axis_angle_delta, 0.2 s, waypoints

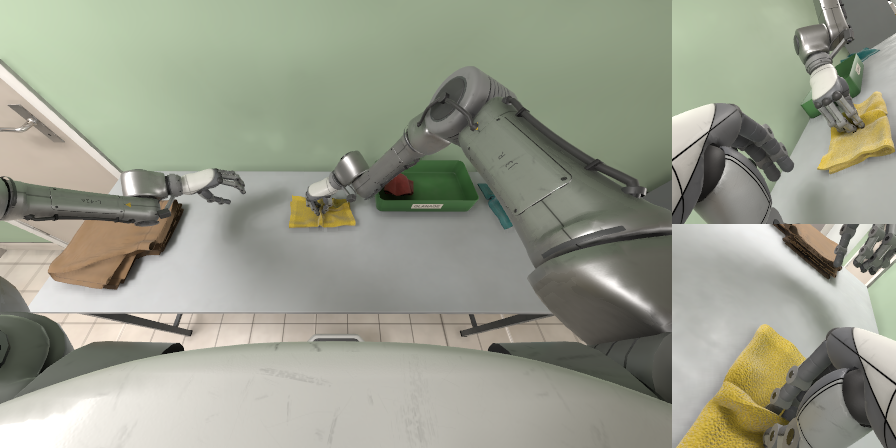R 613 64 822, 0 2 -100, 0 100 2, 5, tips 16 35 135, 26 54 136, 7 57 136, -11 52 132. L 605 340 918, 23 -41 -88, -42 78 -47, 49, tips 13 -18 134, 25 -83 135, 7 -83 135, -12 -85 132. Base. Head 0 57. Camera 126 3 1494, 54 0 -84, 0 -100 0

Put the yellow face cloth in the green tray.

right position: 0.0 0.0 1.8; rotation: 0.74 -0.66 0.10 0.2; gripper: 0.0; thumb: 0.2 2.3 -0.8; index: -0.3 -1.1 -0.5; middle: -0.1 -0.8 -0.4; ring: 0.0 -0.1 0.0
left position: 0.0 0.0 0.0; thumb: 0.0 0.0 0.0; index: 0.0 0.0 0.0; middle: 0.0 -0.1 0.0; ring: 0.0 -0.1 0.0
base: 0.0 0.0 0.0
head: 0.1 0.0
